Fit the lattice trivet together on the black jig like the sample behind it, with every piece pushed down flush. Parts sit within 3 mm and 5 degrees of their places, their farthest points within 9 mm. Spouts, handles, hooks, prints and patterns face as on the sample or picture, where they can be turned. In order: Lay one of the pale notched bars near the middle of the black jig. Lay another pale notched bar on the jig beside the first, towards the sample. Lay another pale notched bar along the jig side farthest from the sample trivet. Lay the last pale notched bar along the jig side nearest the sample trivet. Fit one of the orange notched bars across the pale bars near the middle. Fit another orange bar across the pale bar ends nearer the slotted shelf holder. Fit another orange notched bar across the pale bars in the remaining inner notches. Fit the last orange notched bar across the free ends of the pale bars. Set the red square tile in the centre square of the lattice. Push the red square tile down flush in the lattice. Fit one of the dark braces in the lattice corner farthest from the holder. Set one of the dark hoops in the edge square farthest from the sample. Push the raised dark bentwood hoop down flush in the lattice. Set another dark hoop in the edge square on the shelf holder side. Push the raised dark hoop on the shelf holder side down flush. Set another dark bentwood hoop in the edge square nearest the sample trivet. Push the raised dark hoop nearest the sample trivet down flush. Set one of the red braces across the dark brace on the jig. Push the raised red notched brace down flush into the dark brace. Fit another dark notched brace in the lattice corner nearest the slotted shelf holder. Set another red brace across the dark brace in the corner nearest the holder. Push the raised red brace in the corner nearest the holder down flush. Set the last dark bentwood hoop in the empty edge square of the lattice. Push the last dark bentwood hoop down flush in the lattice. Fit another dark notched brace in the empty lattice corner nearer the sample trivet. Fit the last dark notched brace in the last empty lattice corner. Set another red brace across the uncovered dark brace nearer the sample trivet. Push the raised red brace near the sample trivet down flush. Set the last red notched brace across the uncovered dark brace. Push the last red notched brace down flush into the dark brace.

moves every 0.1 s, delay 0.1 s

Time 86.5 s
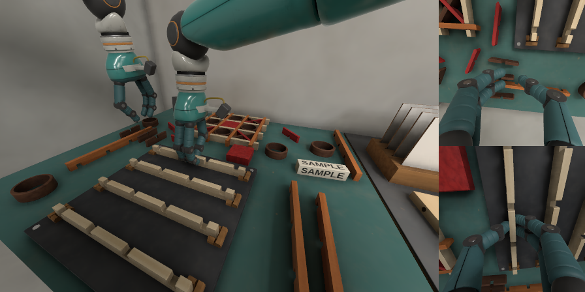C530 R482551328497600492461492408003t500490644i512510646m488510646e534481278 L443534356502600508462509408020t500519645i512482647m488482647e403454292 E510530

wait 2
Rt500516493i500486494m500486494
R500500500t500501500i500499500m500499500
Rt500499500i500501500m500501500
R500499500t500498500i500503500m500503500
R500490500t500497499i500503499m500503499
R504479501500502501500t500497499i500503499m500503499
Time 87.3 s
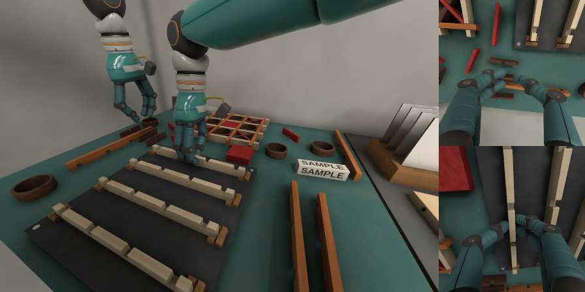C530 R482551328497600492461491408009t500487645i512513647m488513647e534480278 L443534356502600508462508408020t500519645i512482647m488482647e403454292 E510530

R522477504500510501500i500502500m500502500e532484508
R541483506500518501500t500498500i500502500m500502500
R552490508499523501500t500498501i500502501
R556496509499525501500
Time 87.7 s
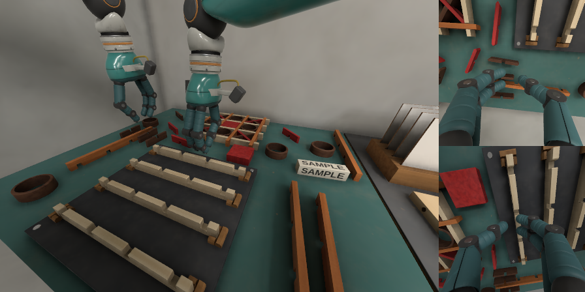C530 R494542330494600493445491417014t500484644i512515646m488515646e553475281 L443534356502600508462509408020t500519645i512482647m488482647e403454292 E510530

R558499509499525500500
R558499508499525500500e547496494
R557500508500525501500t500499500e544496492
R556501508500525501500e540498489
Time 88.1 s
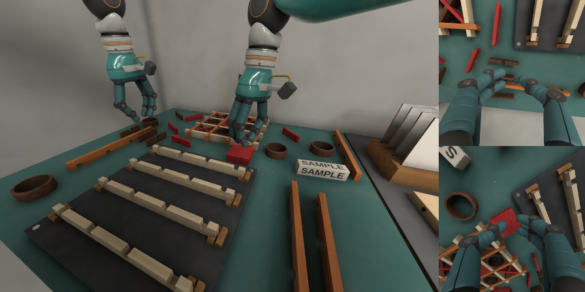C530 R519541335491599495418490444016t500483645i512517647m488516646e574474279 L443534356502600508462509408020t500519645i512482647m488482647e403454292 E510530

R557501509499525501500m500501501
R557500509499524500500
R556501509500524500500
R556500509500525501500
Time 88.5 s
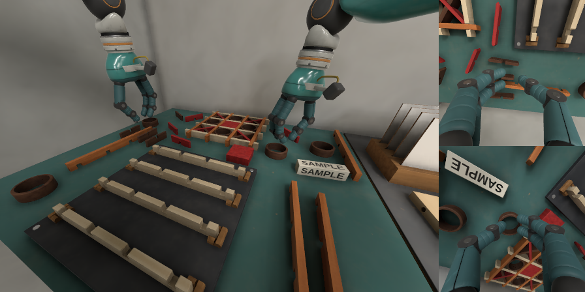C530 R544541339488599499403488478017t500482645i512517647m488517647e589474274 L443534356502600508462508408020t500519645i512482647m488482647e403454292 E510530

R556501509500525501500e521498489
R556501509500524500500e517497491
R555501508499524500500e513500493
R550503507499523501500e509503495
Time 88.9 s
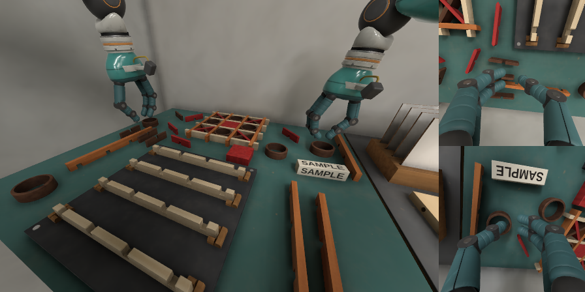C530 R569542344487599503402487516017t500482645i512517647m488517647e596474270 L443534356502600508462509408020t500519645i512482647m488482647e403454292 E510530

R538505507500517500500
R523508504501511499500
R510507501
R503503500500502500500
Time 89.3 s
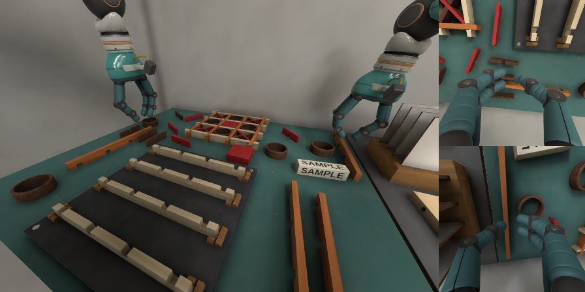C530 R583544346488599506409486538017t500482645i512517647m488517647e598475269 L443534356502600508462509408020t500519645i512482647m488482647e403454292 E510530

hold
hold
hold
hold
R501504500500499500500
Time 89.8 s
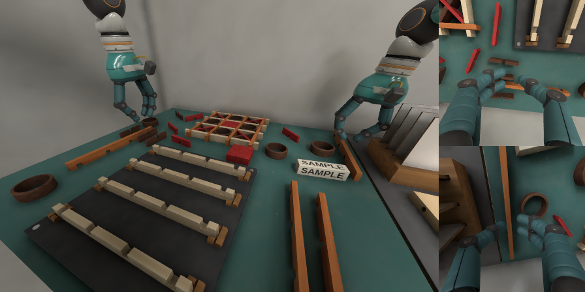C530 R583545346488599506409486539017t500482645i512517647m488517647e598476269 L443534356502600508462509408020t500519645i512482647m488482647e403454292 E510530

R502509500
R502514499
R501517499
R501516500
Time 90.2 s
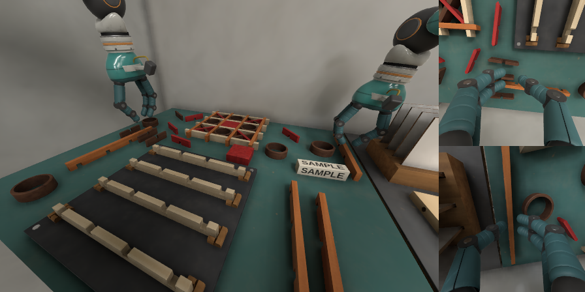C530 R584550346487599506409486538017t500482645i512517647m488517647e597479269 L443534356502600508462509408020t500519645i512482647m488482647e403454292 E510530

R500511500
R499505500
hold
R500501500
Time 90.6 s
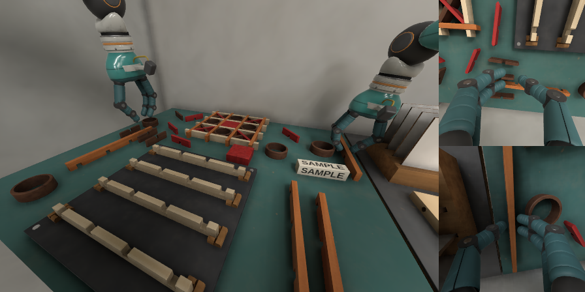C530 R584553346488599506409486538017t500482645i512517647m488517647e596480269 L443534356502600508462509408020t500519645i512482647m488482647e403453292 E510530

hold
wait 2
Rt500504501i500495500m500494500
Rt500504501
Rt500505500i500494500m500494500
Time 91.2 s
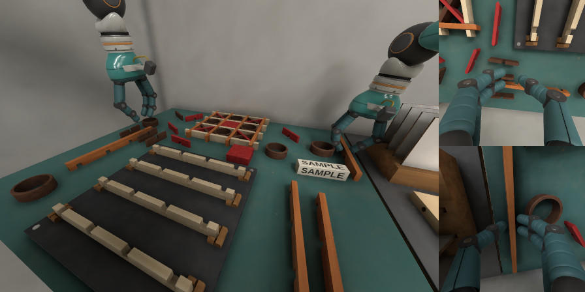C530 R584553346488599506409486538014t500484646i512515647m488515647e596481269 L443534356502600508462509408020t500519645i512482647m488482647e403454292 E510530

Rt500506500i500494500m500494500
Rt500506500i500494500m500494500
Rt500506498i500495498m500494498
Rt500519490i500486493m500485492
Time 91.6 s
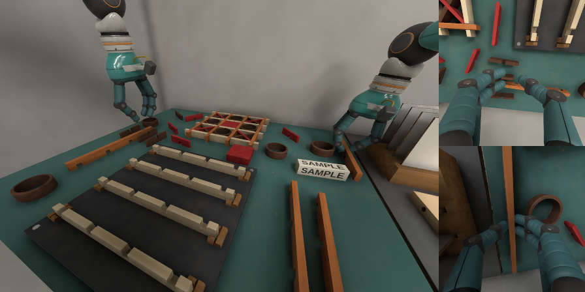C530 R584553346488599506409486538006t500487647i512511648m488511648e596481269 L443534356502600508462509408020t500519645i512482647m488482647e403454292 E510530

Rt500530481i500477487m500476486
Rt500533478i500474485m500474485
Ri500473485m500473485
hold
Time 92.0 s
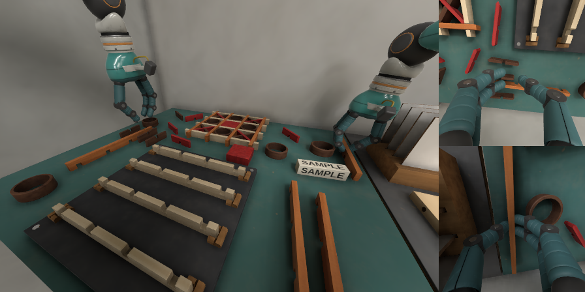C530 R584553346488599506409486538003t500489645i512510647m488509647e596481269 L443534356502600508462508408020t500519645i512482647m488482647e403454292 E510530

hold
R500489500
R497478499
R483472493
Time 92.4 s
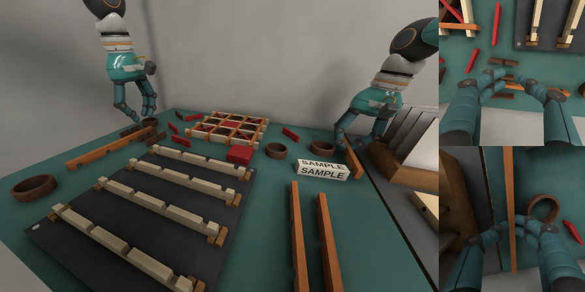C530 R584549346488599506409486538003t500489645i512510647m488509647e598478268 L443534356502600508462509408020t500519645i512482647m488482647e403453292 E510530

R468475486499500499500e512481494
R456484482e508484496
R449492480e503490499
R447498478499500500500
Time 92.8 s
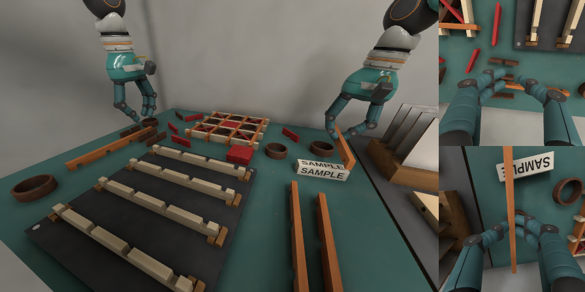C530 R566541338489599505409488538003t500489645i512510647m488509647e602472266 L443534356502600508462508408020t500519645i512482647m488482647e403454292 E510530

R447498478
R446499477499499500500
R446499478
R447499479499500499500e482497511
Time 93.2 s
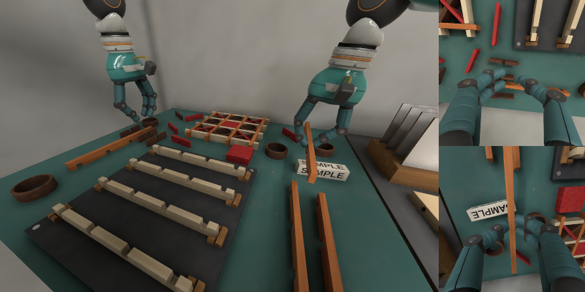C530 R543541328489599504408489538003t500489645i512510647m488509647e598471269 L443534356502600508462508408020t500519645i512482647m488482647e403454292 E510530

R447499478e478496513
R447499478e476498513
R446500478
R447499478499500500500
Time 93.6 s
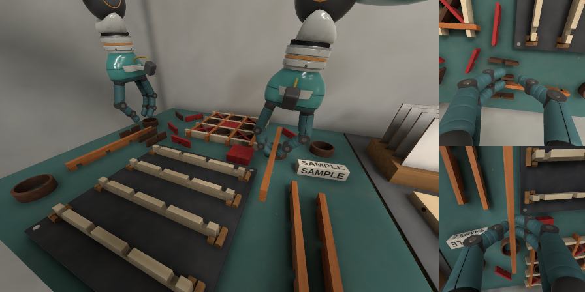C530 R519541317491599504408490538003t500489645i512510647m488509647e587471275 L443534356502600508462508408020t500519645i512482647m488482647e403454292 E510530

R447499478
R447499479
R447500478
R448500479500500499500e458498509
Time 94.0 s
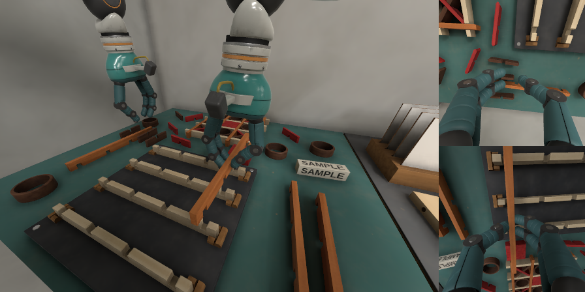C530 R496541307491600503408491538003t500489645i512510647m488509647e571472280 L443534356502600508462508408020t500519645i512482647m488482647e403454292 E510530

R452501480e458498507
R464505485
R479509491
R491506496
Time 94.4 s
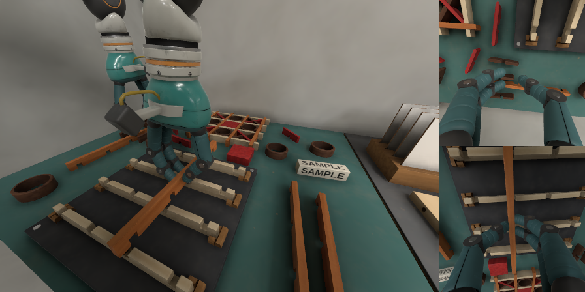C530 R480543301492600503408492538003t500489645i512510647m488509647e557473281 L443534356502600508462508408020t500519645i512482647m488482647e403454292 E510530

hold
hold
R500501501500499501500
R500502501500499502500
R501503501
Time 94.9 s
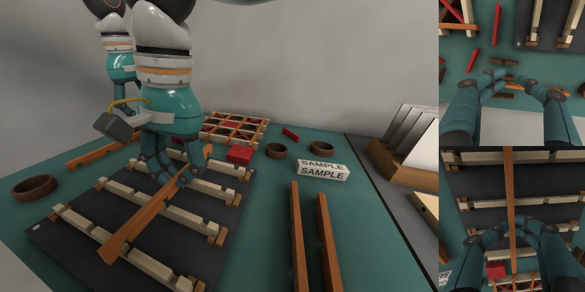C530 R479543300491600503408491538003t500489645i512510647m488509647e557474281 L443534356502600508462509408020t500519645i512482647m488482647e403454292 E510530

R501504500
hold
hold
hold
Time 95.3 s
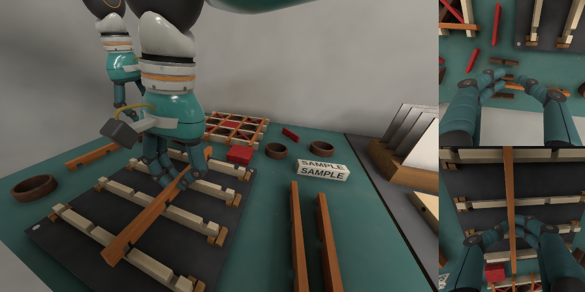C530 R480545300490599503408490537003t500489645i512510647m488509647e558474281 L443534356502600508462509408020t500519645i512482647m488482647e403454292 E510530

R500500500
R500501500501500500500
R500503500
R500505500
R500505500
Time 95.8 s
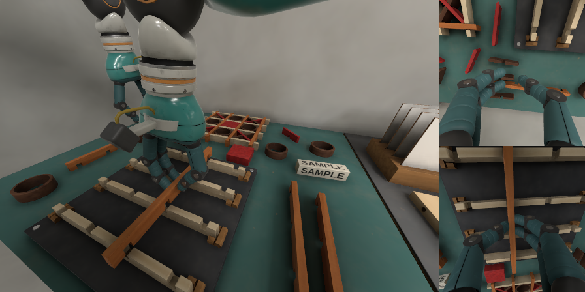C530 R480546300490599504408490537003t500489645i512510647m488509647e558475281 L443534356502600508462509408020t500519645i512482647m488482647e403454292 E510530

R500505500
R500505500
R500505500
R500505500
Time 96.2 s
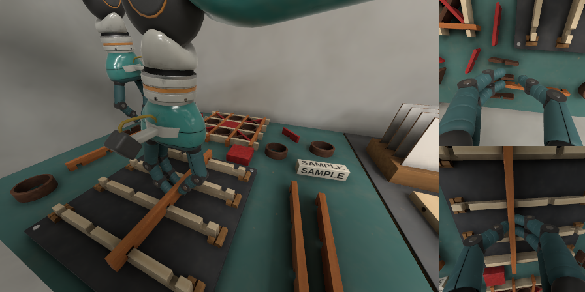C530 R480548300490599504408490537003t500489645i512510646m488509647e557476281 L443534356502600508462509408020t500519645i512482647m488482647e403454292 E510530

R500506500
R500506500
R500505499
R500505500
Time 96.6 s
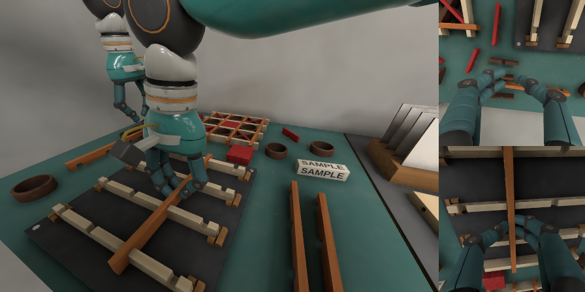C530 R480550300490599504408490537003t500489645i512510646m488509647e557478281 L443534356502600508462508408020t500519645i512482647m488482647e403454292 E510530

R500505500
R500504500
hold
hold
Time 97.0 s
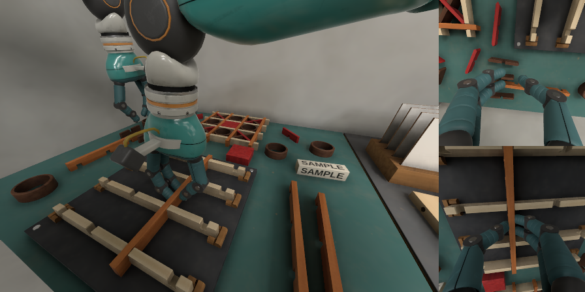C530 R479551300490599504408489537003t500489645i512510646m488509647e557478281 L443534356502600508462508408020t500519645i512482647m488482647e403454292 E510530

hold
R500502500t500524487i500479490m500479490
R500501500t500509496i500492497m500492497
Rt500499500i500501500m500501500
R500500500t500498500i500502500m500502500
R500491500t500498500i500503500m500503500
R503482499500500499500t500497500i500504500m500504500
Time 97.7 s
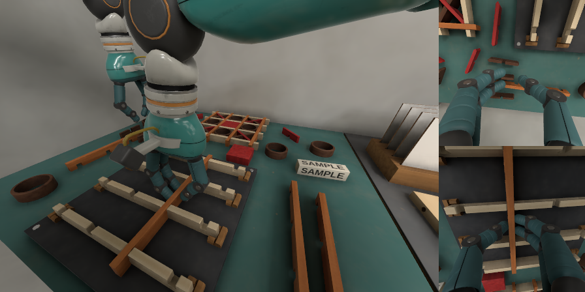C530 R480550300490599504408490537009t500486646i512512647m488512647e557477281 L443534356502600508462508408020t500519645i512482647m488482647e403454292 E510530

R517478493500500497500t500495500i500506500m500506500e514481501
R533481485498499495500t500496500i500504500e526481499
R544488481497499494500m500503500e533486496
R548495479497498493500e535490494
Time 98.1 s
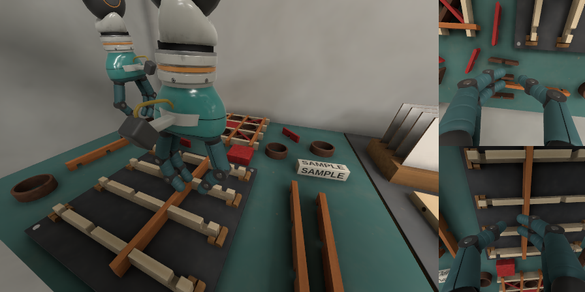C530 R492542295497600502407496537018t500482646i512517647m488517647e567470281 L443534356502600508462509408020t500519645i512482647m488482647e403454292 E510530

R549500478497498493500e535492492
R549501478497498493500
R547502479497498493500
R544504481497499493500
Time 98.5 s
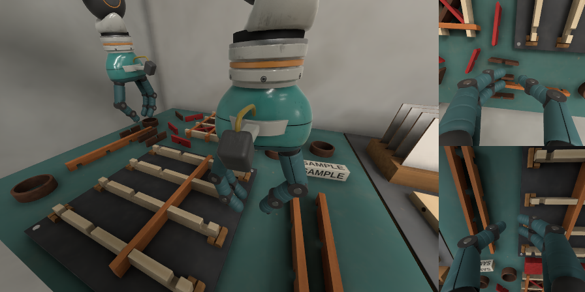C530 R514542286507600499406507533018t500482646i512517647m488517647e583467276 L443534356502600508462509408020t500519645i512482647m488482647e403454292 E510530

R532507486497499495500
R519509491498499496500
R508507496
hold
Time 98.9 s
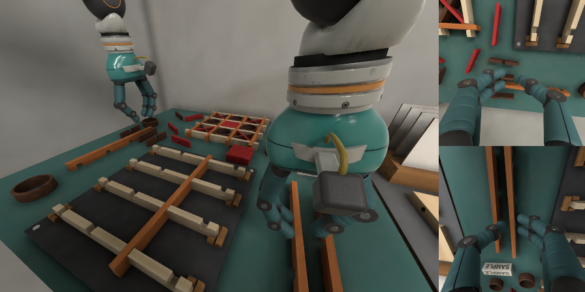C530 R524545281513599496406513532018t500482646i512517647m488517647e589468274 L443534356502600508462509408020t500519645i512482647m488482647e403454292 E510530

hold
hold
R500504500
R500509500500500501500
R500514500
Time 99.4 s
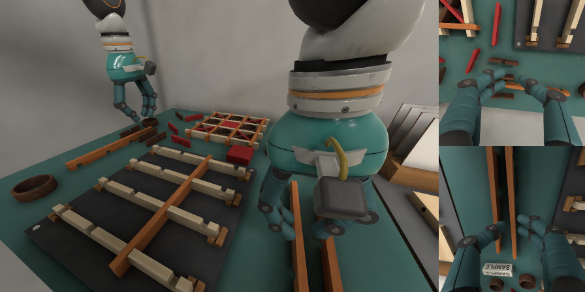C530 R524546282513599496406513532018t500482646i512517647m488517647e589469274 L443534356502600508462509408020t500519645i512482647m488482647e403454292 E510530

R500517500
R500516500
R500512500
R500506500
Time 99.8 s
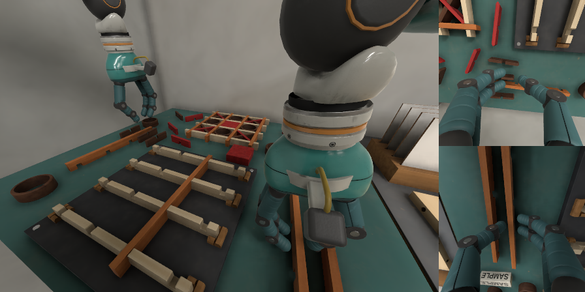C530 R524553282512599496406513532018t500482646i512517647m488517647e588473274 L443534356502600508462509408020t500519645i512482647m488482647e403454292 E510530

hold
hold
Rt500505500i500494500m500494500
hold
Rt500505500i500494500m500494500
